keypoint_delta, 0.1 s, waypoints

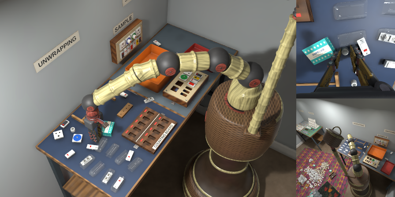R -273 1446 1007, 1 100 0, -56 0 -83, 30. Base. Camera 1474, 0 75 66, 100 0 0

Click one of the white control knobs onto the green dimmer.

R500503500499501499499500499 B500500500
